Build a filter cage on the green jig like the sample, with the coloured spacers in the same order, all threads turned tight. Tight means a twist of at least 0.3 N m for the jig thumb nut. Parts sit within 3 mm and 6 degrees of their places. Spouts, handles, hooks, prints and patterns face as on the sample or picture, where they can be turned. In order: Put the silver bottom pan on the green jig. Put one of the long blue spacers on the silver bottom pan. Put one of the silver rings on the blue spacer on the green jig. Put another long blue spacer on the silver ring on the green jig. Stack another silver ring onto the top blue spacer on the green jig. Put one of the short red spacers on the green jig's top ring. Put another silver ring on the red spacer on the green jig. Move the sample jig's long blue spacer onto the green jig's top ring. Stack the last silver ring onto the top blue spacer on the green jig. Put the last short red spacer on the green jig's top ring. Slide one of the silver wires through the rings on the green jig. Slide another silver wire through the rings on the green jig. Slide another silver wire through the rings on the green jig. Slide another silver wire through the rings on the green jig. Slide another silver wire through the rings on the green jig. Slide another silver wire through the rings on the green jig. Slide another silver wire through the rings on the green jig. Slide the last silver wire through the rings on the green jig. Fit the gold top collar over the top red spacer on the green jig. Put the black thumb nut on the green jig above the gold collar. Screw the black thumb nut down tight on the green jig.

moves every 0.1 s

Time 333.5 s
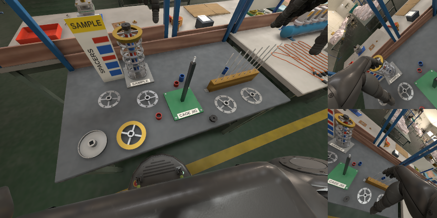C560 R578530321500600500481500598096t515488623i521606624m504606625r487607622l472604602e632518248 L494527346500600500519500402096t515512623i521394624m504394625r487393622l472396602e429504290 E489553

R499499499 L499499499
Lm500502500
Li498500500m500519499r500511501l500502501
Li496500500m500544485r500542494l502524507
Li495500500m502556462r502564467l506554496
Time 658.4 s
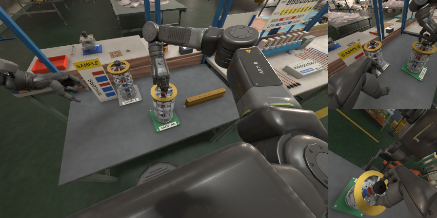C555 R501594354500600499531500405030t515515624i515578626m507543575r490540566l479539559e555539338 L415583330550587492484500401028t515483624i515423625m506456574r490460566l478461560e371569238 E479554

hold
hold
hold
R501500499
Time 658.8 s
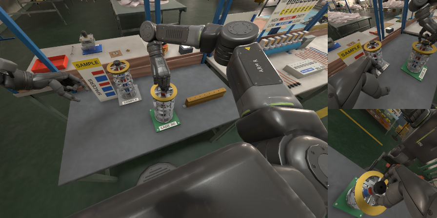C555 R501593354500600500535500406030t515515624i515578626m507543575r490540566l479539559e554537338 L415583330550587492484501401028t515483624i515423625m506456574r490460566l478461560e371569239 E479554

hold
hold
R501500499
hold
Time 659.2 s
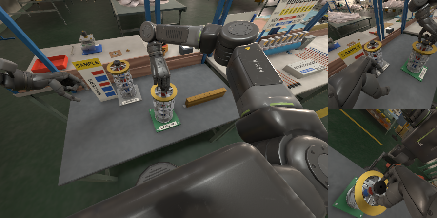C555 R501593354500600500535500406030t515515624i515578626m507543575r490540566l479539559e554537338 L415583330550587493484501401028t515483624i515423625m506456574r490460566l478461560e371569239 E479554

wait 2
R501499499500501500500t500505500i500495500
R501499499500502500500
R501499499500506500500t500505500i500495500
R502499499500513500500t500504500i500494500
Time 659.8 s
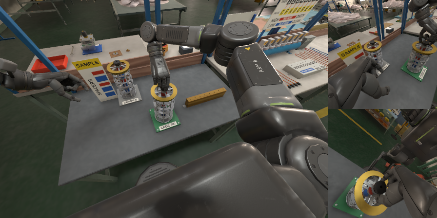C555 R501593354500600500532500405024t515520624i515574626m507543575r490540566l479539559e555538338 L415583330550586492484501401028t515483624i515423625m506456574r490460566l478461560e371569239 E479554

R502499500500529500500t500504500e519500498
R501499500500545501500t500504500i500499500
R501499500500554501500t501506499i501493498m500500499
R501499499500557501500t502512497i502485496m500500497r500500497l500500498e548500491
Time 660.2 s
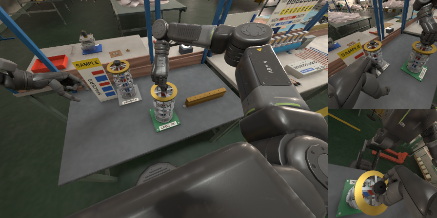C555 R501593354500600500481500402021t514522625i515573626m507543574r490540566l479539559e565538337 L415583330550586492484501401028t515483624i515423625m506456574r490460566l478461560e371569239 E479554

R501499499500557500500t502518495i502479494l501500497
R501499499500557500500m500500497r500500497e550493483
R501499499500557501500m500500497r500500497l501501497
R501498499501557501500i503481495m500500497r500500497
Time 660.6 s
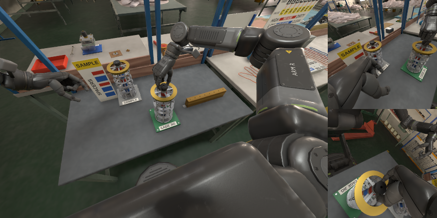C555 R501594354501600500418501443020t514522624i515571625m507543571r490540562l479539556e584537331 L415583330550586493484501401028t515483624i515423625m506456574r490460566l478461560e371569239 E479554

R501498499501554501500m500500497l500500498e536487479
R501498499501551500500m500500497r500500497l500500498e525477481
R501498499500546501500e514471484
R500498499500540501500t503517496m500500497r500501497l500501498
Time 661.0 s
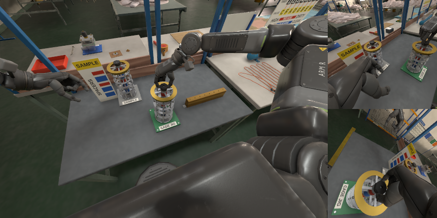C555 R501594354500600500400500509020t514523624i516571625m507544567r490540559l479539554e595529324 L415583330550587492484501401028t515483624i515423625m506456574r490460566l478461560e371569239 E479554

R501498499500536500500
R501498499500535499500m500500497l500501498e498485496
R500499498500535499500e499500501
R500499498500536500500m500501498r499501499l500501499e498513506
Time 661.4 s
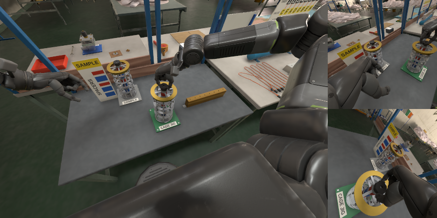C555 R501594354500600499416501553020t514523624i516571625m507544564r490541557l479541552e595523322 L415583330550586492484500401028t515483624i515423625m506456574r490460566l478461560e371569239 E479554

R500498499501540500500e494520511
R501498499501547500500e480516516
R500498499500554500500m500501500r500501499
R500498499500558500500
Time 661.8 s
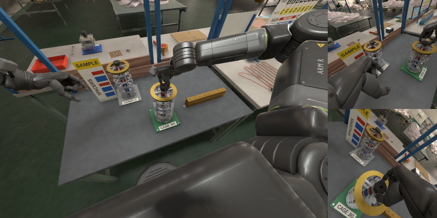C555 R501594354500600500452500588020t515523624i516571625m507545563r490542557l478541551e589529327 L415583330549587492484500401028t515483624i515423625m506456574r490460566l478461560e371569239 E479554

R500498499500558499500e445489520
R500498499500558499500e441485516
R500498499500558499500
R500498499500558498500e446495510
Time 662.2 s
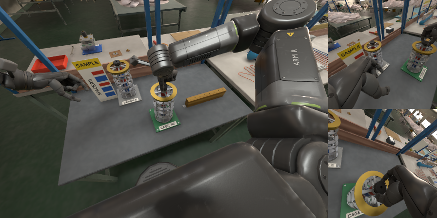C555 R501594354499600500536501593021t514522624i516571625m507545563r490543556l478541551e569524334 L415583330550587492484500401028t515483624i515423625m506456574r490460566l478461560e371569239 E479554

R500498499500558498500e447488504
R500498499500557499500e451481498
R500498499500550499500e461481495
R500497499500530499500t505518496
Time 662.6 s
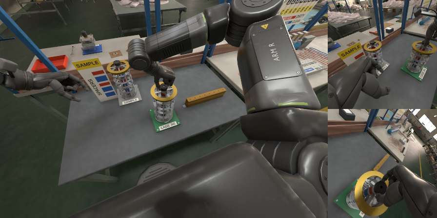C555 R501594354500600501590500545020t514522624i515571625m507545563r490543556l478541551e552519334 L415583331550587493484501401028t515483624i515423625m506456574r490460566l478461560e371569239 E479554

hold
R501498499499502500500
hold
Rt503515497i501484497
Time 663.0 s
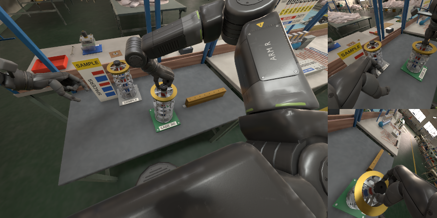C555 R501594354500600500594500535021t515522624i515571625m507545563r490543556l478541551e549519334 L415583330550587493484501401028t515483624i515423625m506456574r490460566l478461560e371569239 E479554

R500498500t501506499i500493499
R500498500500499500500t499500500i501500500
R500498499500498500500t500499500i501501500
R501498499500496500500t500498500i501501500
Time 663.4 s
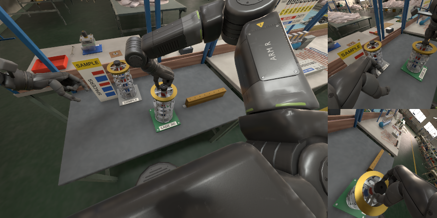C555 R501594354500600501593500536023t514521624i515573626m507545563r490543556l478541551e550518334 L415583330550587492484501401028t515483624i515423625m506456574r490460566l478461560e371569239 E479554

R501498500499493500500t500498500i500501500
R501499500499488500500t500495500i500504500m500500501r500500501
R501499499500473500500m500499505r500498503l501498503
R502499499500457500500t501497500m500498507r500498506l500498505e525492496
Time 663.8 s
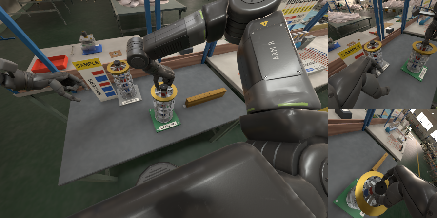C555 R501593354500600500585500553028t514517624i515576626m507545564r490542557l479541552e552518333 L415583330550586492484501401028t515483624i515423625m506456574r490460566l478461560e371569239 E479554

R502499499500447500500m500498508r500499504l500499504
R502499499500444500500m499500506r500500503l500500502
R502499499500444500500r500500502l500500502e549502492
R502499499500444500500m500500502
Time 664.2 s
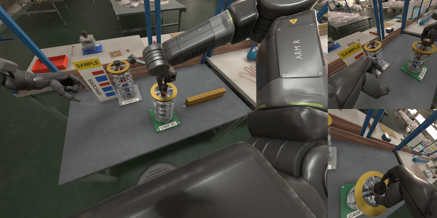C555 R501593354500600500536500593029t515516624i515577626m506543572r490541562l478540556e568516331 L415583330550586493484501401028t515483624i515423625m506456574r490460566l478461560e371569239 E479554

R501499499500444500500r500500502e555508486
R501499499500444501500m500500501r500500502l501500502
R501499499500447501500r500500502e546512483
R502500499500451501500r500500502
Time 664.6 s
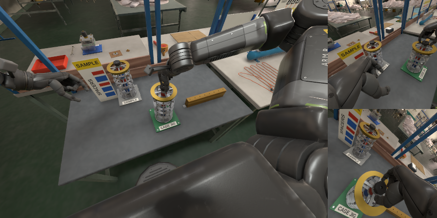C555 R501593354501600500454501589029t515516624i515577626m506543574r490541564l479539558e588520325 L415583330550587492484501401028t515483624i515423625m506456574r490460566l478461560e371569239 E479554

R501499500500456500500l500500501
R501499500500460500500
R500499500500462501500
R500499500500463501500e510522501
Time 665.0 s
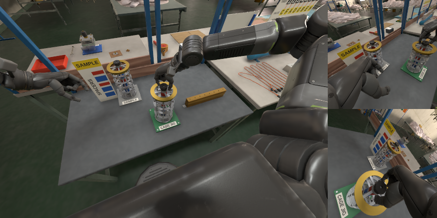C555 R501593354501600500414501551029t515516624i515577626m506544574r490541566l478539559e595524322 L415583331550587492484501401028t515483624i515423625m506456574r490460566l478461560e371569239 E479554

R500498500500462501500e506534506
R501499500500462500500e502541509
R501499499500459500500e494541512
R501500499500452500500
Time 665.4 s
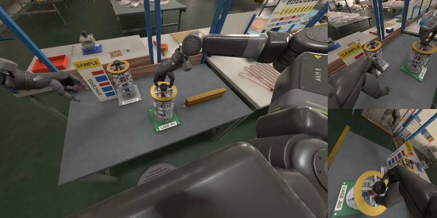C555 R501593354500600500400500502029t515516624i515577626m506544574r490541566l478539559e596538325 L415583331550587493484501401028t515483624i515423625m506456574r490460566l478461560e371569239 E479554

R501500499500446500500
R500499499501443501500
R499498498501443501500
R500499498500443500500
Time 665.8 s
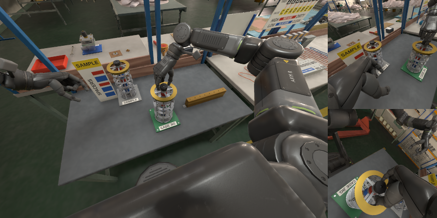C555 R501593354499600500425500434029t515516624i515577626m506544574r490541566l478539559e583545333 L415583330549587492484500401028t515483624i515423625m506456574r490460566l478461560e371569239 E479554

R500499499500443499500e448498516
R500499499501443499500e449492512
R501499499501443499500
R501499499501443499500e454484505
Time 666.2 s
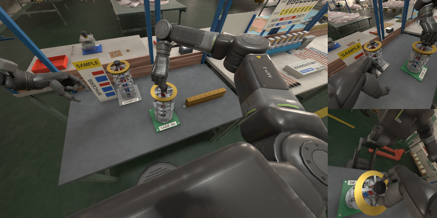C555 R501594354499600500482500402029t515516624i515577626m506544574r490541566l478539559e564544338 L415583330550587492484500401028t515483624i515423625m506456574r490460566l478461560e371569238 E479554

R501499499501451499500e462476502 Le499499500
R501498500501471499500 Le501503502
R502499500
hold
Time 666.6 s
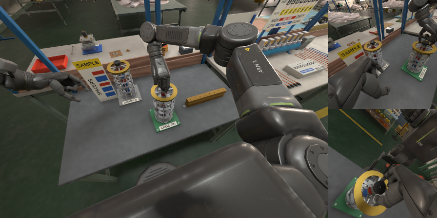C555 R501593354500600500535500406029t515516624i515577626m506544574r490541566l478539559e554538338 L415583330550586493484501401028t515483624i515423625m506456574r490460566l478461560e372570239 E479554

hold
R502499500500500500500
R501499499
Rt500504500i500495500
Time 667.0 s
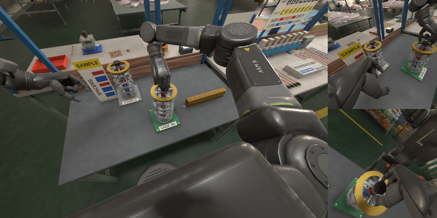C555 R501593354500600500535499406029t515516624i515577626m506544574r490541566l478539559e554538338 L415583330550587492484501401028t515483624i515423625m506456574r490460566l478461560e371570239 E479554

R500499499501501500500t500505500
R501499499501504500500i500494500
R501499500500508500500t500504500i500494500
R502499500500517501500t500504500i500499499
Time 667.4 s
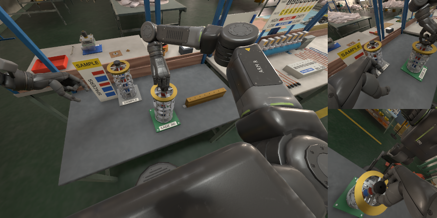C555 R501593354500600500531500405023t515521624i515573626m506544574r490541566l478539559e555538338 L415583330550586493484501401028t515483624i515423625m506456574r490460566l478461560e371570239 E479554

R501500500500534501500t500501500i500497499e522500498
R501500499500548500500t501507499i501489498m500500499r500500499l501500499
R501499499500555500500t502514497i502482496m500500497r500500497l501500497
R502499499500556501500t502517496i502479495e548500490
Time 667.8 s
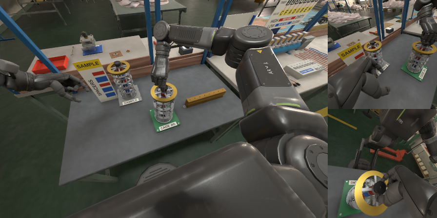C555 R501594354501600500475500403021t515522624i516572625m506544573r490541565l479539558e567540337 L415584331550586492484501401028t515483624i515423625m506456574r490460566l478461560e371570239 E479554

R502499500500557501500t502517496m500500497r500500497
R502499500500557501500t502518496m500500497r500500497l501500498e550493482
R501499500500557500500m500500497l501501498
R501499500500556500500m500500497r500500497l500500498
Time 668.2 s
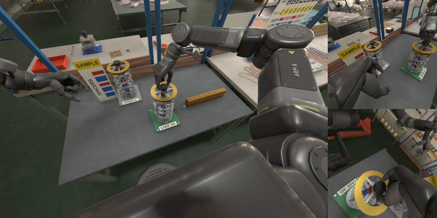C555 R501594354501600500415501448020t515523624i516571625m506544569r490540561l479540555e585536331 L415583330550587493484501401028t515483624i515423625m506456574r490460566l478461560e371570239 E479554

R501499499501553501500m500500497r500500497l500500498e532485480
R501499499501550501500e524477481
R501499499501544501500m500500497r500501497l500501498
R501499499500538501500e504473489
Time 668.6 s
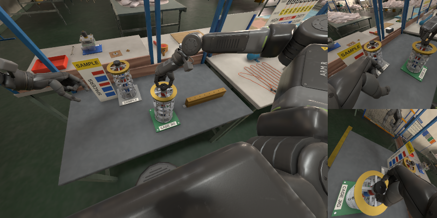C555 R501594354500600500401500513020t515522624i516571625m506544566r490540558l479540553e595529324 L415583331550587492484501401028t515483624i515423625m506456574r490460566l478461560e371570239 E479554

R501499499500535500500t502511498i501487498m500500497l500501498e501476492
R501499499499535500500t501507499i500491499m500501498r499501499l500501499e498489497
R500499499500536500500e499506503
R500499499500537500500i501490498r499502499e498515507
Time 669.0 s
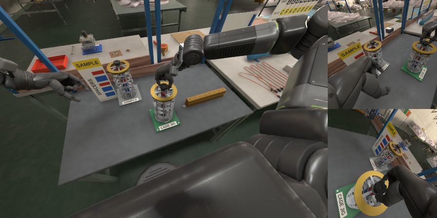C555 R501593354500600500414500551021t515522624i515572626m506544563r490542556l478541551e595524322 L415583331550586492484500401028t515483624i515423625m506456574r490460566l478461560e371570239 E479554

R501499500500542500500t502510498i502487497e491519512
R501499500500550500500t502513497i502486496
R500499499500556500500t502514497i502484496
R500499499501557500500t501516496i502483495
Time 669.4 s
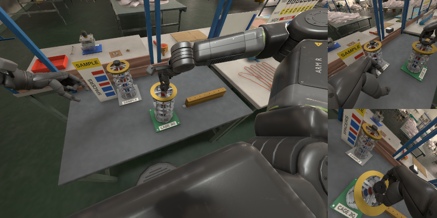C555 R501593354500600499467501594021t515522624i515571625m506545563r490543556l478541551e587528328 L415583331550587492484500401028t515483624i515423625m506456574r490460566l478461560e371570239 E479554

R500499499501557500500t502518496i502482496
R500499499500557500500i502481495e444489515
R500498499500557500500i502482495
R500498499500558499500e447489507
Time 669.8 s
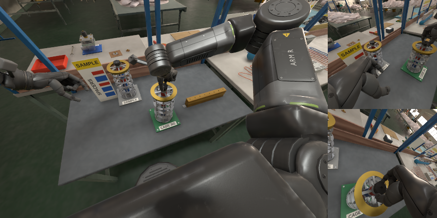C555 R501593354499600500542500591021t514522624i515570625m506545563r490543556l478541551e567525334 L415583331550587492484500401028t515483624i515423625m506456574r490460566l478461560e371570239 E479554

R500499499499557499500e450483501
R500499499499557500500e452478496
R500498499500545500500e465480494
R500498499500524500500
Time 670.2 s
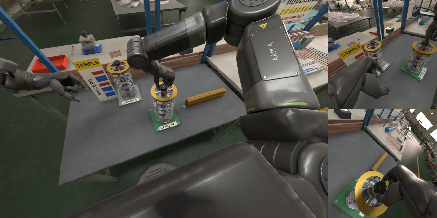C555 R502594354500600500591500542021t514522624i515571625m506545563r490543556l478541551e551519334 L415583330550587492484501401028t515483624i515423625m506456574r490460566l478461560e371570239 E479554

hold
hold
hold
Rt502513497i502487497
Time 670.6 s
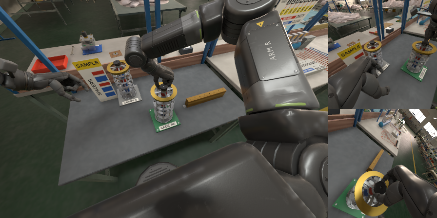C555 R501594354500600500593500536020t514522624i515571625m506545563r490543556l478541551e549518333 L415583330550587492484501401028t515483624i515423625m506456574r490460566l478461560e371570239 E479554

R500498500500499500500t500504499i500496499
R500498500500498500500t500499500i500501500
R501499499500496500500t500498500i500501500
R501499499500492501500t500498500i500501500
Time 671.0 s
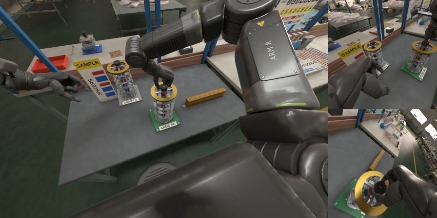C555 R501594354500600500592500539023t514521624i514574625m506545563r490543556l478541551e549518333 L415583330550586493484501401028t515483624i515423625m506456574r490460566l478461560e371570239 E479554

R501499500500485501500t500497500i500501500
R501500500500470500500t500495500i500504500m500499502r500499502l500499502
R501500499500455500500i501504500m500499506r500498504l500499503e526491495
R502499499500447500500t501497500m500498507r501497505
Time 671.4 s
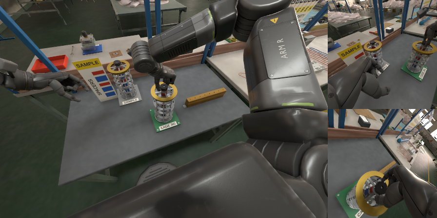C555 R501594354500600500572500569028t514517624i514577625m506544565r490542558l478541553e556516332 L415583330550586492484501401028t515483624i515423625m506456574r490460566l478461560e371570239 E479554

R502498499501444500500m500499507r500499506l501499505
R502499499501444500500m500500506e550502492
R502500499500444500500r500500504l500500503
R501499499500445500500l500500502e554508486
